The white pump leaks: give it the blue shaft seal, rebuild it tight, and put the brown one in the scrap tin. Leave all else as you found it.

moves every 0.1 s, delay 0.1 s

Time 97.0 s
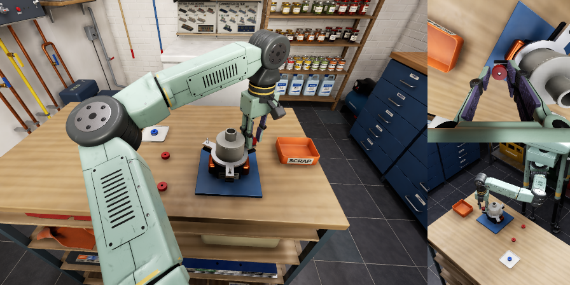C540 R530591362500600500406500465032e454553321

R500500500500560500500e499496498
R500500500500557500485e500498499
R500500500500539500500
R500500500500513500500
R501500500500481500500
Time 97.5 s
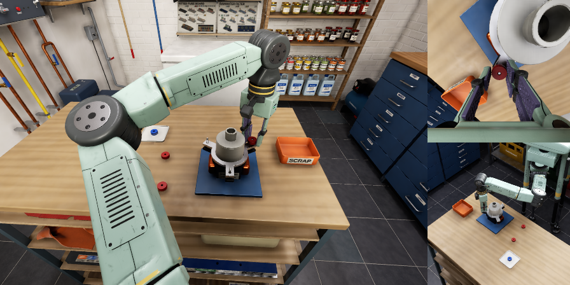C540 R530590362500600500420500560027e453552320

R501500500500454500500
R500500500500442500500
R500500500500438500500
R501500500500440500500e501479491
R501500500500439500500e501490496
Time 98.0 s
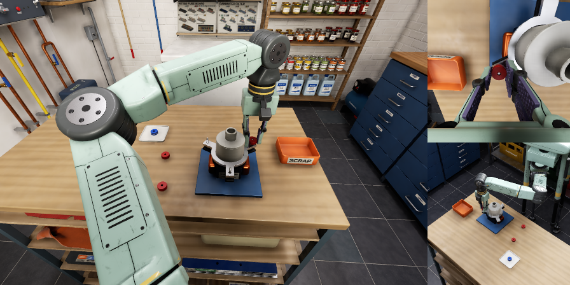C540 R530590362500600500401500489026e453546318

R501500500500440500500e500498499
R500500500500440500500e500503501
R500500500500440500500e500499499
R500500500500440500500e500502501
R501500500500438500500e500499500
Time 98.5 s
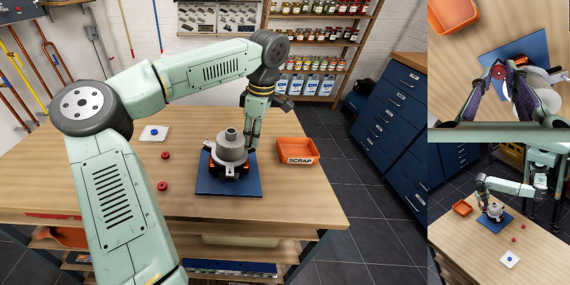C540 R530590362500600500466500406026e454543316

R501500500500439500500e500501501
R501500500500439500500e500498499
R501500500500440500500e499501500
R501500500500439500500e500498499
R501500500500439499500e499501500
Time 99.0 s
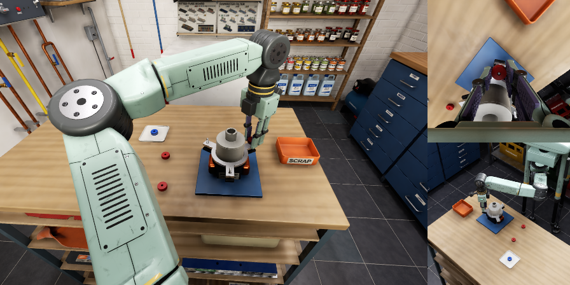C540 R530591363500600500571500429026e454544316

R501500500500439500500e500498499
R501500500500439500500e500502501
R501500500500440499500e499499499
R501500500500438500500e500501500
R501499500500439500500e500502501
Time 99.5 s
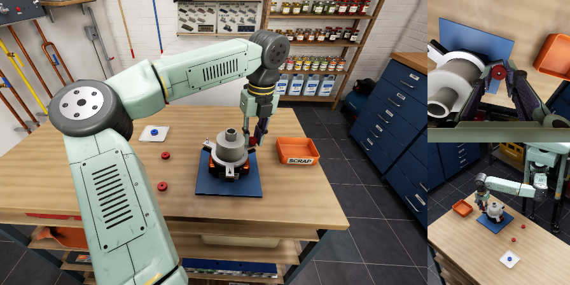C540 R530591362500600500594500534026e454543316

R501498500500444499500e500503501
R501498500500464500500
R501498500500487500500
hold
hold
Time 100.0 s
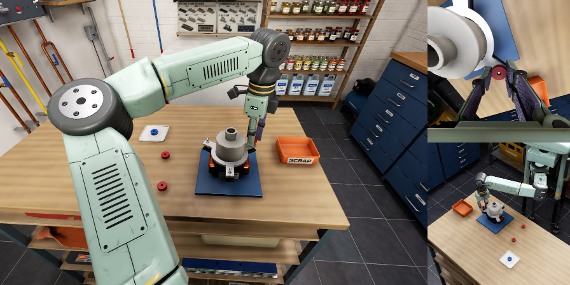C540 R530590362500600500544500590026e454543316

R500491500
R502483498500502500500
R510480491500508500500
R518483483500516500500e509497504
R524493477500528500500e510505509
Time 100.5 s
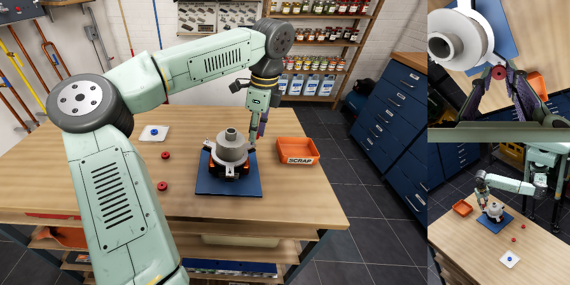C540 R532584361500600500548500588026e455541316

R526506475500539500500
R525518477500545500500
R522525480500547500500
R517531484500547500500
R512535488500546500500
